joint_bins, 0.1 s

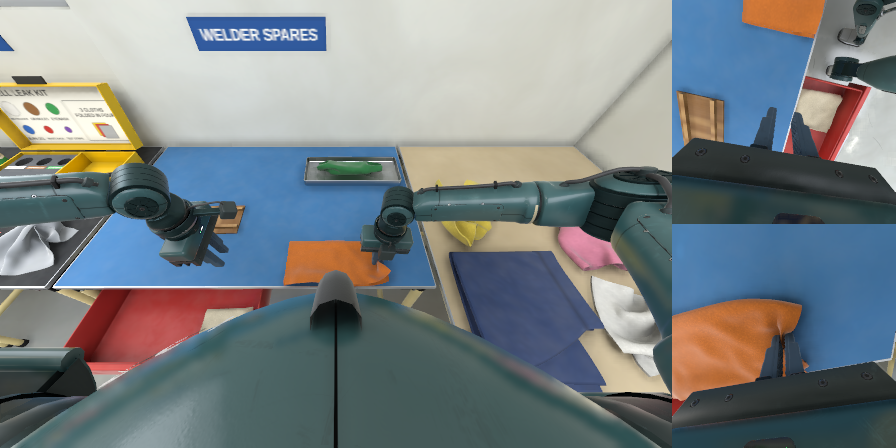R joints 75 35 -104 105 72 -70 78, 399 -110 814, 1 4 -100, -4 -100 -4, 6. L joints 104 68 -122 130 80 -66 -28, 353 251 915, 9 -9 -99, -100 0 -9, 22. Torso joints 416. Base. Head 0 52. Camera 104 0 1337, 62 0 -78, 0 -100 0

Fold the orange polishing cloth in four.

128 128 128 128 128 128 128 13 128 128 128 128 128 128 128 51 128 128 128 128 128 128
